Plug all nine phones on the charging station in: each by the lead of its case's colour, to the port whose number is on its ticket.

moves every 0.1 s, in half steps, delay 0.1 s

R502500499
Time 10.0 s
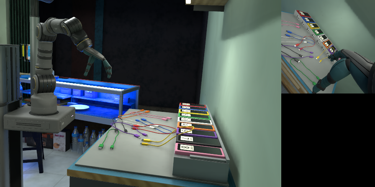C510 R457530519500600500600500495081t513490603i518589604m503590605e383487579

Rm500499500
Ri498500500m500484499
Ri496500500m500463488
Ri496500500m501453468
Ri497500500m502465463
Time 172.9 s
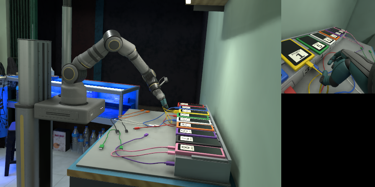C510 R541577589550586509511504401011t515522591i515556592m505537562e464490571

R476498472498424501500
R476498472498424501500
R476498472500424500500
R476500472500424500500
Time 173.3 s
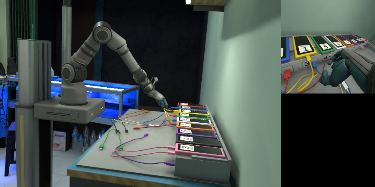C510 R536577585540586530555503417011t515522591i515556592m505537562e452482565

R476502472501424502500e452490454
R476502474501424502500e459506433
R478502473500422500500e461522412
R478500473500422500500e463534404
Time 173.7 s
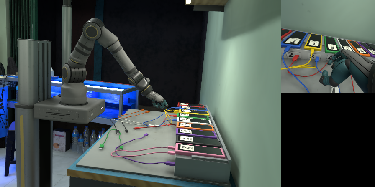C510 R531577581522587545587504450011t515522591i515556592m505537562e444482555

R480498472499424498500
R480496472501424497500
R480498472501424497500
R479500475502422499500
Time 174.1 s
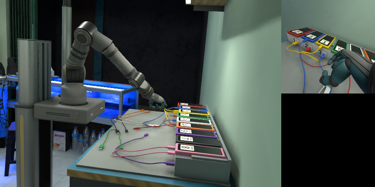C510 R527577577500587549600502495011t515522591i515556592m505537562e439490540

R479500475500424500500
R479500475500424500500
R479500475500424500500
R480502476503424501500
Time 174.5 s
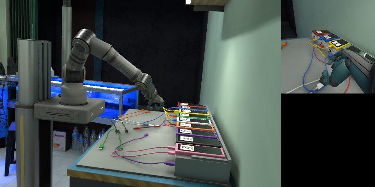C510 R522577572479587544591502541011t515522591i515556592m505537562e442498533

R478504477503424501500
R478508477501424502500
R479510479500424500500
R480512481500424500500
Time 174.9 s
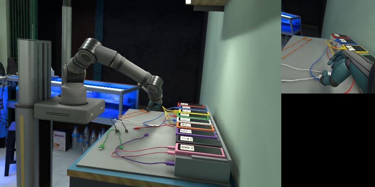C510 R518578567461587530563501578011t515522591i515556592m505537562e450508532

R480514481501424502500
R480518481501422502500
R481520483501422502500
R482522484501424502500
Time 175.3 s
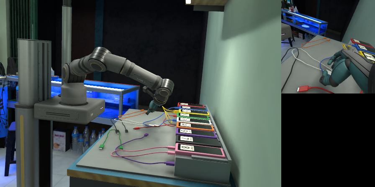C510 R514581563451587510521501598011t515522591i515556592m505537562e461516536

R482526486501430502500
R483530484500436500500
R481538483500454500500
R480542481500472500500
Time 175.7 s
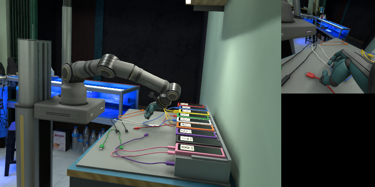C510 R511587560451587491481500598011t515522591i515556592m505537562e468522541

R484532485
hold
R499504498
R500500500
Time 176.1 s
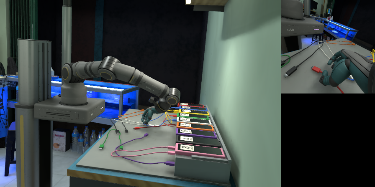C510 R509591558451587488476500597011t515522591i515556592m505537562e468524541

hold
R497502499
R480516494500498500500
R464534490500494500500
R462544489
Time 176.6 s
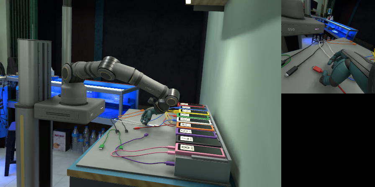C510 R507593557451586488475500597011t515522591i515556592m505537562e467524539

R474544492
R487530495
hold
hold
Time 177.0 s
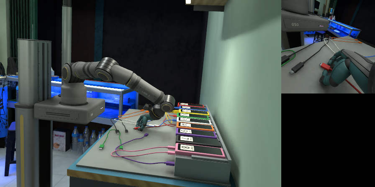C510 R503599556452587487474500597011t515522591i515556592m505537562e466525538

Rt500501500
R500502500
hold
Rt499501500
hold
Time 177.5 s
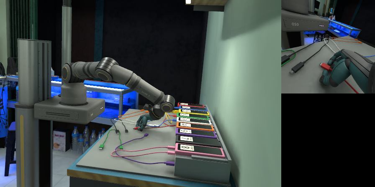C510 R503599556452587487474500597011t515523590i515556591m505537562e466525538

hold
Rt500505500i500495500
hold
hold
Ri501495500
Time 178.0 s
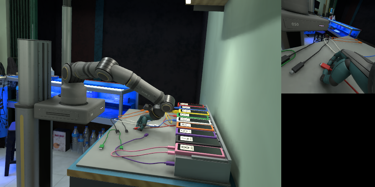C510 R503599556452587487474500597006t515526591i515552591m505537562e466525538

hold
Rt499502500i500495500
Rt499499499i500499499
Rt500502498i501497498m500500498
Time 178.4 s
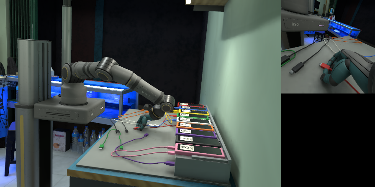C510 R503599556452587487474500597004t515527591i515549592m505537562e466525538

Rt500506497i501494497m500500497
Rt500507497i501493497
Rt500504499i501495498m500500497
Rt500505499i501494498
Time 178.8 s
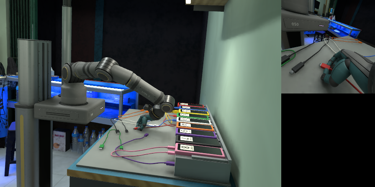C510 R503599556452587487474500597003t515527590i516548591m505537559e466525538

R500488500i501495498m500500497
R501470502t500504499i500496498
R503450507500510500500t500503499i500497498m500500497
R505442515500526500500
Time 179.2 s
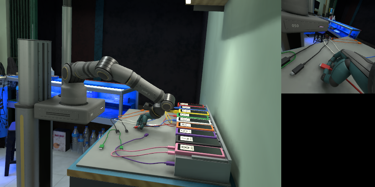C510 R503595557452587487475500597003t515527590i515548591m505537556e465522538

R507442519500546500500
R508450521500562500500e450462469
R508458523500572500500
R509466524502576499500
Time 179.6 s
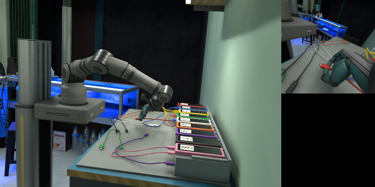C510 R505586561450587503508501600003t515527590i515548591m505537555e457515533

R509472529502576499500
R511478532502576499500i501496498
R513482536502574499500t501504498i501495498m500501499
R514488538502576499500t500505498
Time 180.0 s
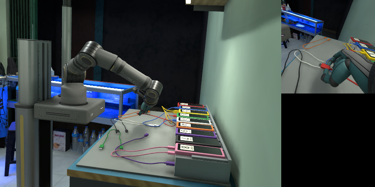C510 R507582567458587526552500585003t515527590i516548591m505537554e446507530

R513492541500576500500t501506498i501494497m500501498
R514494540500576500500i501493496
R516496539500574500500t501507497
R518498538502574499500t501508497i502492496
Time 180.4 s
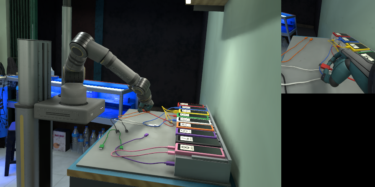C510 R510580575473587542585500553003t515528590i515548592m505538553e437498531

R522500536502576499500
R526500536501576497500t500505498i501494497
R532500536499576498500t500503499i499496498
R538500537499576498500t501504499i500495498m500500501
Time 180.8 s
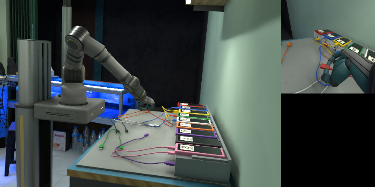C510 R515580582495587550600500510003t514527590i515548592m505538553e433492535

R539500539500576500500t501505498i501495497
R537500545500576500500t501506498i501494497
R530500550499574498500t501507497i501493496
R524500555499574498500t501508497i501492496m500500499
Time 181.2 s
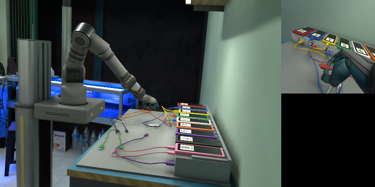C510 R522581590518586547593500464003t514527590i515548592m505538553e441489542

R516498557499576498500
R506498555499576498500e581508563
R497498550497576499500e581518563
R488500545498576501500e580528562
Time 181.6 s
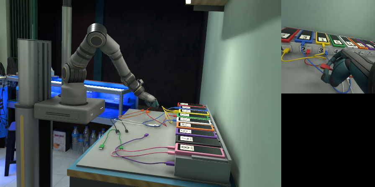C510 R524580599538586534568500426003t514528590i515548592m505538552e454489553

R486500540498576501500
R489500538500576500500
R495500536500576500500
R498500538500576500500
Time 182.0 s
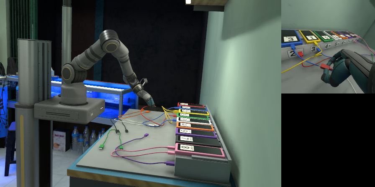C510 R523581606549586514527500404003t514528590i515548592m505538552e467495565

R504500540498572501500t501507497i502493496
R508502545498566501500e549560576
R512506549500552500500t501508496i502492495e540560570
R515514550500532500500
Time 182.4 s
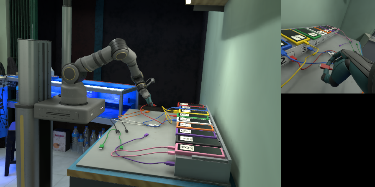C510 R524581613549587492486499401003t514528590i517548592m505538552e476505579

R513516542500514500500t501508497
R509510524
Rt501505498i500494497
Rt501503499i499496498
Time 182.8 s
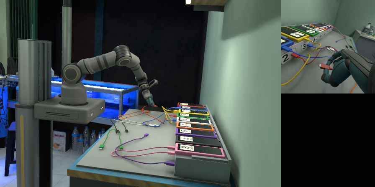C510 R525583619549587489480499402003t514528590i517548592m505538552e478510585

Rm500499501
Rm500499502
hold
hold
R501498497
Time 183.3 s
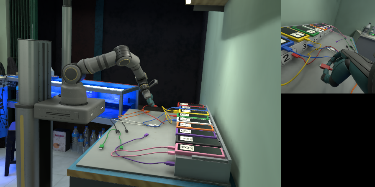C510 R526583619549587489480499402003t515527590i515548592m505537554e478510585

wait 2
R501498497500502500500 B500505500
B500517500
B500533500
B500545500
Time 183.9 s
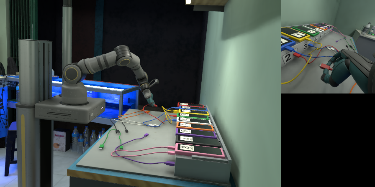C510 R527583624549587489479499402003t515527590i515548592m505537554e479510591

B500548500
B500541500
B500527500
hold
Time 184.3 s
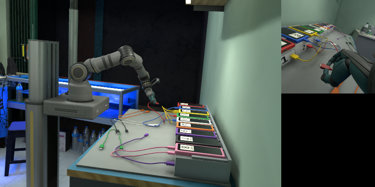C510 R530583642549587488479499402003t515527590i515548592m505537554e482510608

hold
hold
hold
hold
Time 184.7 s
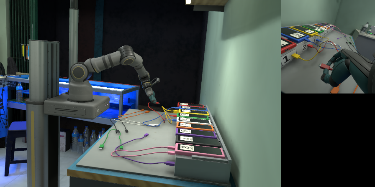C510 R530583641549587489479499402003t515527590i515548592m505537554e482510608

hold
hold
R523496493
R552494489
R584494482
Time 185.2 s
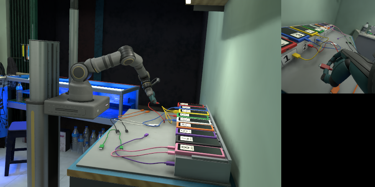C510 R532583641549587489479499402003t515527590i515548592m505537554e482511609

R599496480
R594498480t500505498i501495497
R576500484m500500499
R546500489501498497500t500506497i501494496m500501499
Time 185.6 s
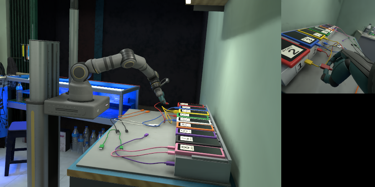C510 R548582638548587489479499402003t514527590i515548592m505537554e484516612

R522498494t501507497i501493496
Rt501506498i501494497
Rt501504499i501496498
hold
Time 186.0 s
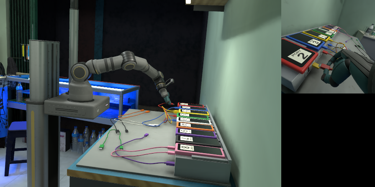C510 R552582637549586489480499402003t514527590i515548592m505538553e484517612

R499500498m500499501
hold
hold
R497500499
hold
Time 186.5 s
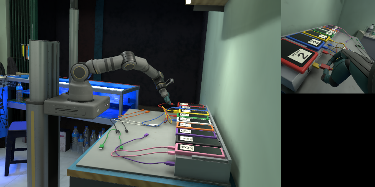C510 R552582637549586489480499402003t514527590i516548592m505537554e484517612

R499500498
hold
hold
R509502496499502494500
R518504496499502485500
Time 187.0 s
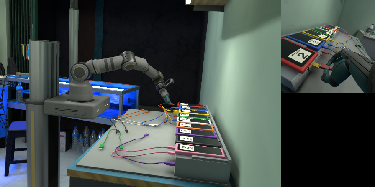C510 R552583637549586489480499402003t514527590i516548592m505537554e484518613

R524504495499504483500
R522502494499502485500
R517500494
R514498496500500496500
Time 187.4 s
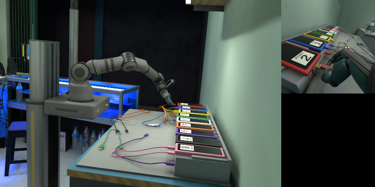C510 R556583637557581488478501402003t514527590i516548592m505537554e485519614

R510498498
R510498498
R509500496
R511500495
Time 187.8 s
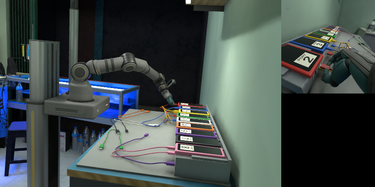C510 R558583637558581488478501402003t514527590i516548592m505537554e485520615

R511498495
R512498497
R510498498
R509500496
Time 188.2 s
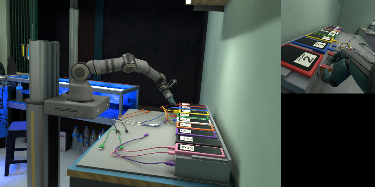C510 R560583636558581488478501402003t514527590i516548592m505537554e485521616

hold
hold
R504498498
Rt502505498i501495497
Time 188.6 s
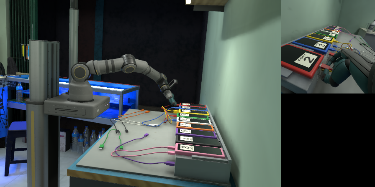C510 R561583636558581488478501402003t514527590i516548592m505537554e485522616

Rt502506498i501494497m500501499
R501500497t502507497
Rt502509496i502491495
Rt503516492i503485490m500500501
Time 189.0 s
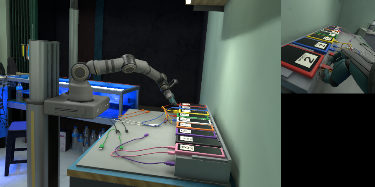C510 R561583636558581488478501402003t514528590i516548592m505538553e485522616

R504498498500502500500t504521487i504480485
R505498497500506500500i503480484m500499500
R505500497500508500500t504520488i504481486m500500499
R507500497502510499500t504522487i505479484
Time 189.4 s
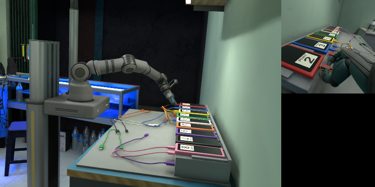C510 R561583636557581486475501403002t513528590i515548592m505537554e485523617

R510498498504512498500
R512498497507514497500t505521487
R512500497508514498500
R511500495
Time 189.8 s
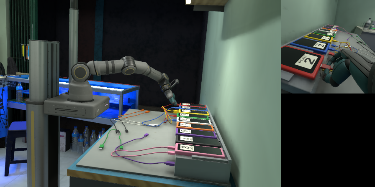C510 R562583636557580484469503405002t513529590i515548592m505538553e485526620

hold
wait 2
R504500494t503511495i503488493
R502500495t500499500i500499500
Ri500501500
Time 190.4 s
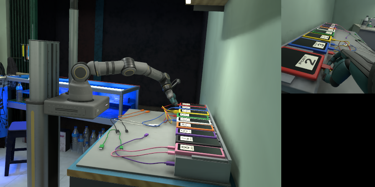C510 R563583636557581484467505406002t512529590i515548592m505538553e485526620

R500500496t500498500i500502500
R495498498500492504500t501498500i500502500
R487498502500484509500t501497500i500503500
R479498503497474517500t500496500i499503500
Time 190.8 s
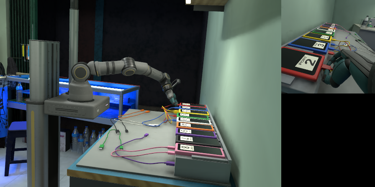C510 R562583636556581485469504405006t512526590i515551593m505538553e485524618

R477498502497470521500t500499500i499504499m500499503
R481498502497478517500t501500500i500502499m500499506
Rm500499506
Rt502501501m500500505
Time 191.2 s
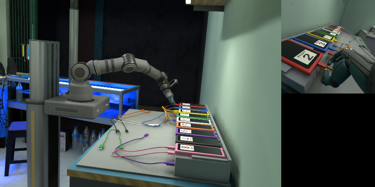C510 R559583637549587492483500401009t513524590i515554592m505537557e485520614

Rm500500504
hold
Rt500502500i500497500
Rt500504500i500495500
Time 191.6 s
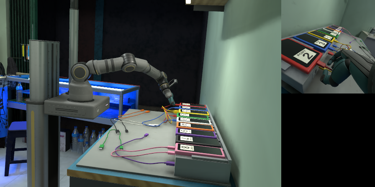C510 R559583637549587492483500401007t515525591i515554592m505536562e485520614

R500500496500498500500
Ri501495500
R501500497t500502500i501495500
Rt500502500i501495500
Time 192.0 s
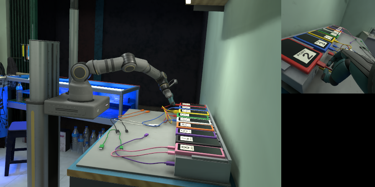C510 R559583637549587492484500401001t515529591i516548592m505536562e485520614

R502500499t500503500i500495500
Rt500504500i500499500
R504500498t500503498i500496498
R505500497502502499500t501511493i502489493m500500498
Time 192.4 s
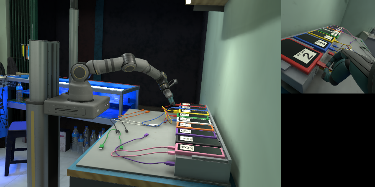C510 R559583637549587492484500401000t514531591i516546592m505536562e485520614

R509498496t503517489i504483488m500500497
R512498497504506498500t503518488i504482487
R514498498505508497500m500500497
R517498499506512499500
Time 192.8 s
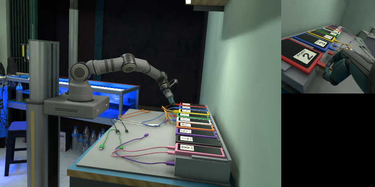C510 R559583637549587492481502402000t515532590i516544591m505536559e485521615

R519498498506512499500t503517489i504483488m500500497
hold
R519500498504504498500
Rm500500498
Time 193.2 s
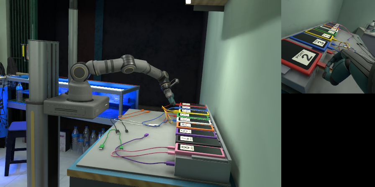C510 R559583637549587492476504403000t514533590i516544591m505537556e485523616

hold
hold
Rm500501498
R520498495
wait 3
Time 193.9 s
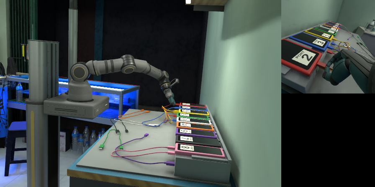C510 R559583637549587492476505403000t514533589i516545591m505538553e485523616

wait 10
R510500498t503515490i504484489
R502500499t502507495i502492494m500499503
Rt501496501i500505500m500500505
R497496499t500490501i498511501m500499505
R483484501t500489502i498511501m500500503
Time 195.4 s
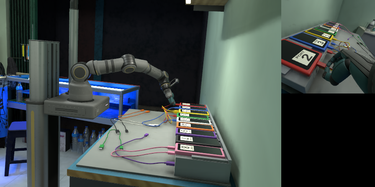C510 R559583637549587492476505403000t514532589i516547590m505537557e485522615

R462472498t501490502i499508501m500500505
R438464476500506500500t500496500i499502500e491448449
R423466446498514501500t500500499e486442429
R418476415498528501500t500501500i500499500
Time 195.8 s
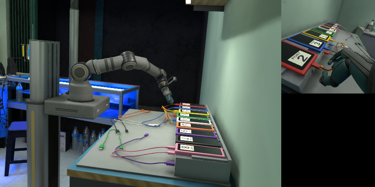C510 R552579636550586491474505404012t514521591i514556592m506537562e484514608

R418488397498538501500t500501500
R419498390499546503500
R419500386499548503500
R419500386499548503500
